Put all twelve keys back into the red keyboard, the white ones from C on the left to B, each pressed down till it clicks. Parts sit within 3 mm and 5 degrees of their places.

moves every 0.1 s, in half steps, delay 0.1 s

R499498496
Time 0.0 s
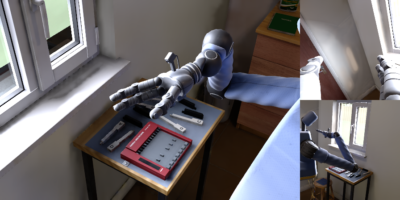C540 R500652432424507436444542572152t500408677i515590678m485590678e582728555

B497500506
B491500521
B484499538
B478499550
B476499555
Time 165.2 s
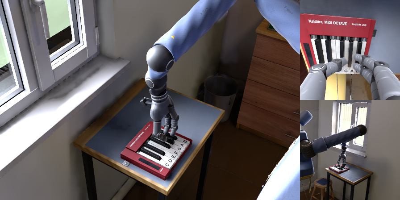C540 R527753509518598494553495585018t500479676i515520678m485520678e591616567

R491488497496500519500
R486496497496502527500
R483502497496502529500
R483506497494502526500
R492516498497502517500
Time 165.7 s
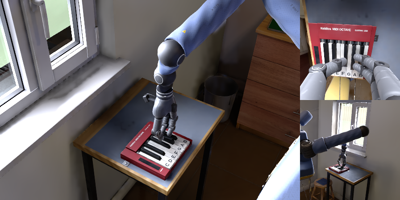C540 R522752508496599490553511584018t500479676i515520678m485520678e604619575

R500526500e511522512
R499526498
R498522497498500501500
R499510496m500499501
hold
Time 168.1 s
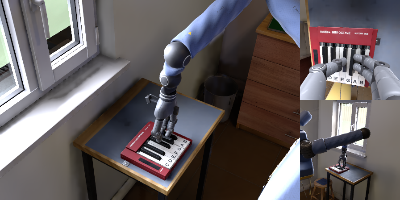C540 R522756510493599490553512584017t500480676i515519678m485519677e605622576

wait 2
R498522494
Rt500501500
R501522497i500504502m500505503
R505524504
R508524509t500500501i500504503m500504504
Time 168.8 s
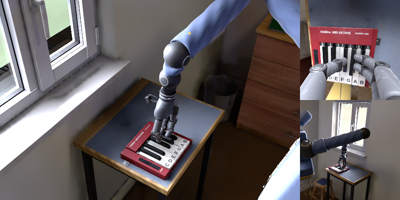C540 R522756510493599490553512584017t500480676i515519678m485519678e605622577

R510524510t500500501
R508526509t500501500
Rm500509503
Rt500504499i500510503
Ri500511503m500512504
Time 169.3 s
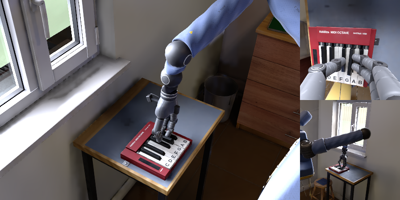C540 R523756511492599489553514584016t500476677i515515677m485515677e607622578

R505524504t500505498i500512503m500513504
R505518504t500506498i500513503m500514504
R505508504i500514503m500515504
R503496501t500506498i500515503m500516504
R501484497t500506498i500515504m500516504
R499480491t500506498e495484493
R496482483t500500501m500510502
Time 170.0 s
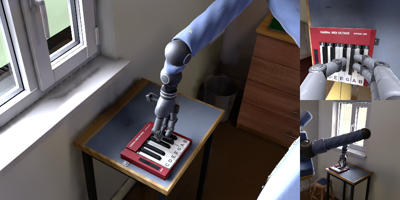C540 R523753510492599489553513584022t500482675i515526680m485526681e608620577

R494490485t500497501i500504500m500505500
R495494489i500494498m500494498
Ri500491497m500490497
Ri500491498m500490498
hold
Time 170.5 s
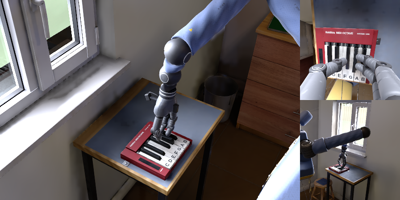C540 R522752508492599489553513584020t500480676i515522679m485523679e606619576

Rm500497499
Rm500497499
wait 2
R504492492m500497499
R513484487
R526484478
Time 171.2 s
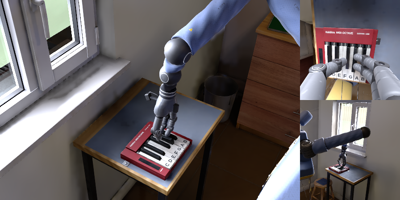C540 R523751508492599489553513584018t500479676i515520678m485521678e607618576

R539490469m500499500
R546496464m500501500
R546500461e507496500
R543506464502498499500e503496501
R540512466
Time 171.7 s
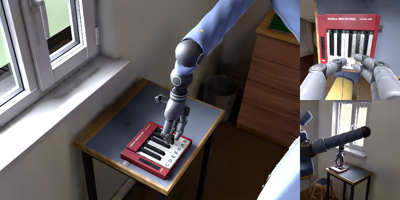C540 R533750499492599490553513584018t500479676i515520678m485519678e608616576

R526522478
R510530490
R502526496
R499514498
R497504499
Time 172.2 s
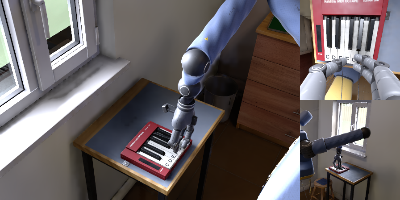C540 R538756496493599490552512584018t500479676i515520678m485519678e606621577

R494500502
R492500503
R494500502
R494498502
R494496502
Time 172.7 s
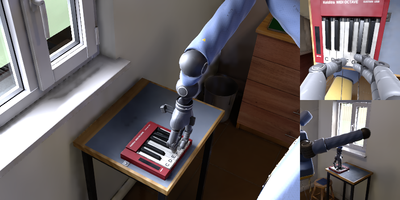C540 R536756497493599490552512584018t500479676i515520678m485519678e606621577

hold
hold
hold
R499500491
R497502485500502500500
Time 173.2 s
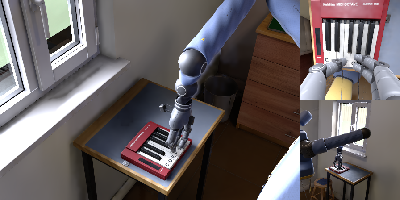C540 R535756497493599490552512584018t500479676i515520678m485519678e605621577

R497508488
R498516494
R499518496m500500501
R498518494
R498518494i500502502m500502502
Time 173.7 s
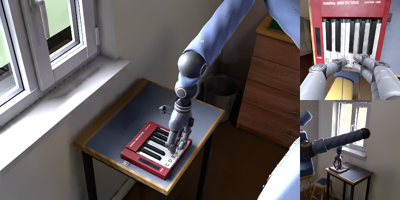C540 R535757496493599491553512584016t500479676i515518676m485518676e604622576

Rm500503503
Ri500503503
Ri500504503m500504503
R497516492m500505504
R497504492i500505503
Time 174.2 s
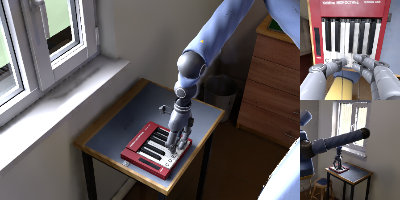C540 R535757496493599491553511584016t500479676i515518677m485518676e603622576

R501492497i500505504m500505504e517498508
R513488515m500505503e541494518
R524490532e556500525
R521506527i500498499m500499499e543510524
R508520512i500497498m500497498
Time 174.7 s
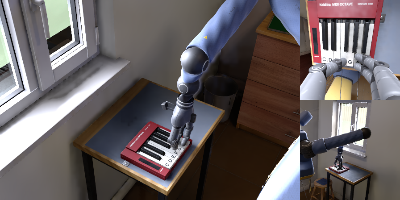C540 R538756501492599490553513584019t500479676i515521680m485521680e611621579

R500522500
R497520495i500501500m500501500
hold
Rm500503502
Ri500503502
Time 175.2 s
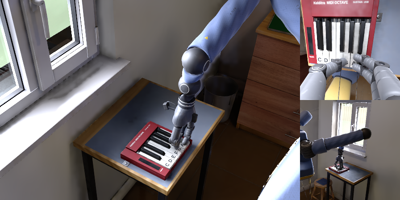C540 R539757502493599491553511584016t500479676i515518676m485517676e610621579

Ri500504503m500504503
hold
R497504492m500505504
R495492493i500505504
R493476497
R487462502m500503502
R473468506i500499499m500499499
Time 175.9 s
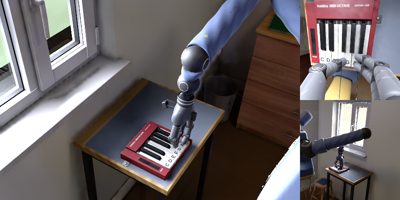C540 R537753502493599490553512584020t500479676i515523680m485522680e612619578

R457486512i500497498m500498498e489496495
R448500516m500498498e478504493
R447502519m500499499e479506495
R454506517e484508498
R461510514
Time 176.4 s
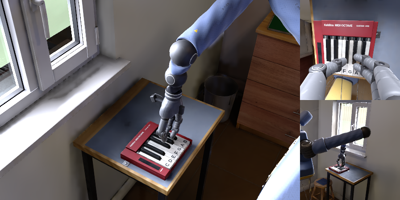C540 R525752507493599489553513584018t500479676i515520678m485520678e607619576

R478516510
R493522505
R503520501
R502518499m500504502
R501516497498500501500i500505502m500505503
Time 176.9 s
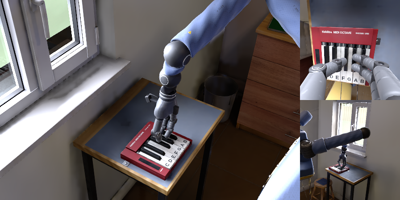C540 R522755509493599490553512584013t500479676i515515676m485515675e605621576

Ri500506503m500507504
R499516496i500507504m500508504
Ri500508504m500509505
R499514496i500509505m500510505
R498506494i500510505m500511506
R498498494i500511505m500512506
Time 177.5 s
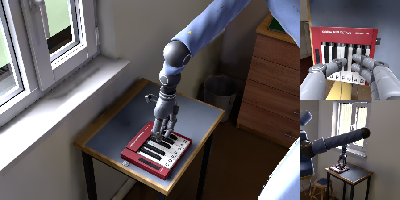C540 R522754509493599490553512584015t500479676i515517677m485517677e605621576

R503490505m500511505
R512486518i500509504m500510504
R519494524i500503501m500505501
R519504521i500495498m500496498
R513518515i500495497m500496497
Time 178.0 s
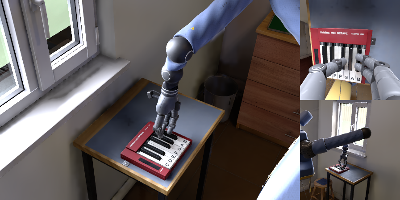C540 R525753513492599489553513584019t500479676i515521679m485521679e611620578

R507522507e502514506
R504520502
R503516501i500505502m500506502
Ri500508504m500509504
R502512499i500510504m500511505
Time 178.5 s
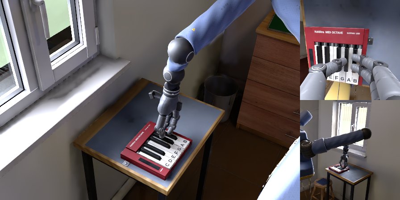C540 R526755514492599489553513584010t500480676i515512674m485512674e611621579

Ri500512505m500513505
Ri500514505m500515506
R502510499t500495500i500520506m500521506
R502500496t500486501i500532506m500533506
R505484494t500487500i500536505m500537505
R515456490i500534503m500535504
R522428483i500508500m500507500e530456494
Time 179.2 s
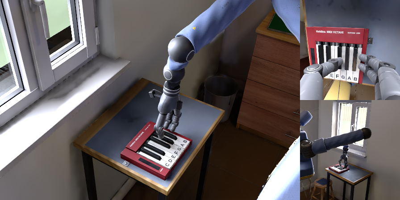C540 R527751514493599489553513584057t500466676i515545680m485546680e613619579

R527412479t500499500i500490498m500489498e538444491
R530416477i500486498m500485498e540450492
R526432482i500490499m500490499
R518448488
R512466492m500498500
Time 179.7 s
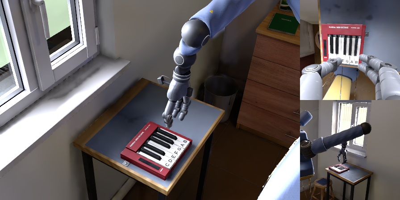C540 R534732510492599490553513584046t500465676i515534678m485534678e622606577

R505482494i500499500
R502492496
R501496497
hold
hold
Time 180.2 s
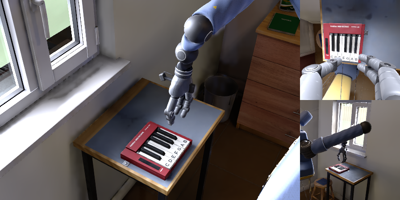C540 R534729509492599489553513584046t500465676i515534678m485534678e624605576

hold
hold
hold
hold
hold
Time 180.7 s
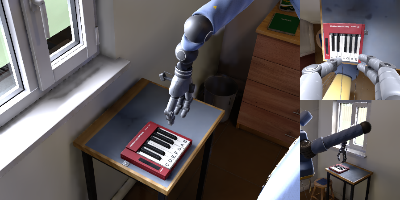C540 R534729509492599489553513584046t500465676i515534678m485534678e624605576

done
